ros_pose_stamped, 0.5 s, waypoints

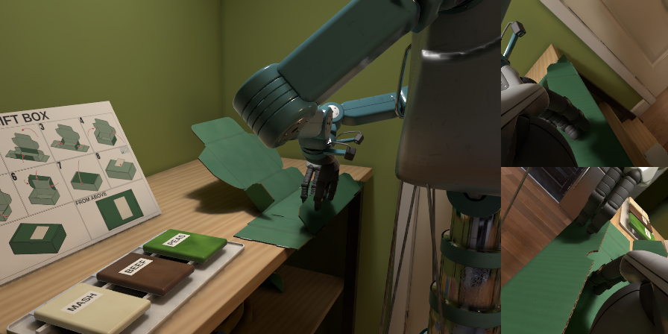R 403 -89 814, 0 4 -100, -14 99 4, 96, tips 15 -13 123, 21 106 124, 4 107 125. L 316 43 853, 9 1 -100, -20 98 -1, 63, tips 15 -8 125, 22 -86 125, 4 -87 125. Base. Camera -160 946 1181, 59 -77 -24, -80 -61 0
right_pose: {position: {x: 0.4028, y: -0.0889, z: 0.8144}, orientation: {x: -0.070, y: 0.997, z: 0.018, w: 0.003}}
right_gripper: {position: 0.0960}
right_thumb: {thumb_x: 0.0149, thumb_y: -0.0132, thumb_z: 0.1227}
right_index: {index_x: 0.0214, index_y: 0.1060, index_z: 0.1241}
right_middle: {middle_x: 0.0038, middle_y: 0.1068, middle_z: 0.1250}
left_pose: {position: {x: 0.3162, y: 0.0426, z: 0.8531}, orientation: {x: -0.100, y: 0.994, z: 0.000, w: 0.044}}
left_gripper: {position: 0.0631}
left_thumb: {thumb_x: 0.0152, thumb_y: -0.0081, thumb_z: 0.1245}
left_index: {index_x: 0.0216, index_y: -0.0857, index_z: 0.1253}
left_middle: {middle_x: 0.0035, middle_y: -0.0866, middle_z: 0.1249}
base: {forward: 0.0000, left: 0.0000, turn_left: 0.000}

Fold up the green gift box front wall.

right_pose: {position: {x: 0.4006, y: -0.0911, z: 0.8002}, orientation: {x: -0.071, y: 0.997, z: 0.003, w: -0.002}}
right_gripper: {position: 0.0892}
right_thumb: {thumb_x: 0.0139, thumb_y: -0.0074, thumb_z: 0.1245}
right_index: {index_x: 0.0215, index_y: 0.1062, index_z: 0.1244}
right_middle: {middle_x: 0.0033, middle_y: 0.1048, middle_z: 0.1274}
left_pose: {position: {x: 0.2572, y: 0.0758, z: 0.8561}, orientation: {x: -0.105, y: 0.991, z: 0.006, w: 0.077}}
left_gripper: {position: 0.0635}
left_thumb: {thumb_x: 0.0155, thumb_y: -0.0080, thumb_z: 0.1245}
left_index: {index_x: 0.0212, index_y: -0.0851, index_z: 0.1254}
left_middle: {middle_x: 0.0032, middle_y: -0.0880, middle_z: 0.1260}
base: {forward: 0.0001, left: 0.0001, turn_left: 0.000}
